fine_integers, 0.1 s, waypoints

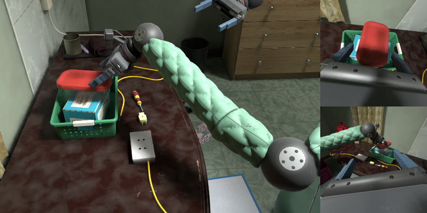R 650 -211 1047, 83 54 -15, 56 -79 25, 110. L 1018 -65 929, 77 -14 -63, -18 -98 0, 110. Camera 867 799 1454, -4 -79 -61, -100 5 0
64954,-21072,104740,-20502,-8964,-18968,11000,101770,-6538,92939,27563,-2543,13169,11000

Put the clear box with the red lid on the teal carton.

64993,-21100,104706,-20507,-8973,-18978,11000,98588,-6096,96580,27563,-2554,13150,11000
